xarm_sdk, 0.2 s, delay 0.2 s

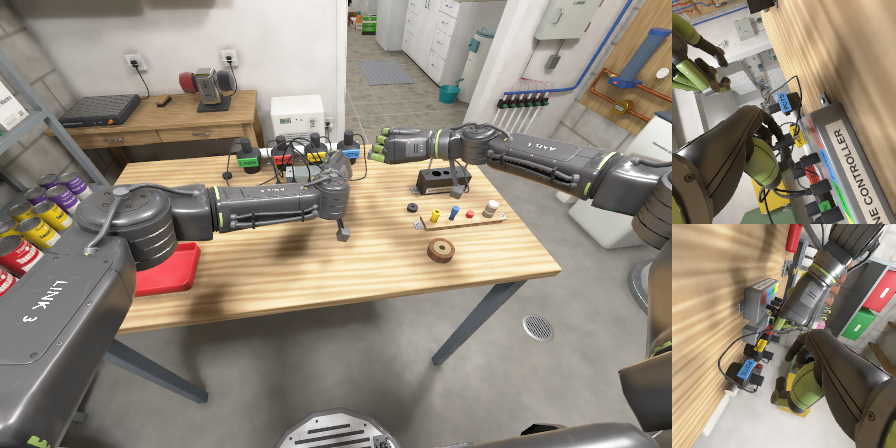R 669 -203 134, 89 22 -41, -23 97 4, 15, tips 17 26 106, 17 68 108, 6 44 74, -10 40 66, -22 40 59. L 666 -47 82, 78 49 -40, -53 85 0, 2, tips 20 -35 105, 18 -59 107, 6 -45 62, -10 -43 56, -23 -42 51. Base. Camera 102 -13 505, 67 -9 -74, -13 -99 0
right.set_servo_cartesian([669.0, -203.3, 134.1, 174.5, 65.8, -171.8])
right.set_gripper_position(133)
right.move_thumb(17.2, 26.0, 106.4)
right.move_index(17.2, 68.3, 107.6)
right.move_middle(6.2, 43.7, 74.3)
right.move_ring(-9.8, 40.0, 66.2)
right.move_little(-21.7, 39.6, 59.1)
left.set_servo_cartesian([665.8, -46.8, 82.4, -179.6, 66.6, -147.4])
left.set_gripper_position(17)
left.move_thumb(19.6, -34.8, 104.7)
left.move_index(18.3, -58.6, 107.0)
left.move_middle(6.2, -44.8, 61.9)
left.move_ring(-9.9, -43.0, 55.6)
left.move_little(-22.6, -41.7, 50.7)
base.move(0.0, 0.0, 0.0)

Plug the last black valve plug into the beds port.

right.set_servo_cartesian([669.1, -203.3, 134.2, 174.5, 65.8, -171.8])
right.set_gripper_position(134)
right.move_thumb(17.2, 25.6, 106.2)
right.move_index(16.9, 68.7, 107.5)
right.move_middle(6.3, 43.8, 74.5)
right.move_ring(-9.9, 40.0, 66.6)
right.move_little(-21.6, 39.6, 59.1)
left.set_servo_cartesian([670.8, -48.1, 73.3, -188.0, 66.7, -155.6])
left.set_gripper_position(0)
left.move_thumb(20.2, -43.4, 100.4)
left.move_index(20.4, -48.8, 101.3)
left.move_middle(6.1, -44.9, 61.6)
left.move_ring(-10.0, -43.0, 55.6)
left.move_little(-22.3, -41.7, 50.8)
base.move(0.0, -0.1, 0.0)
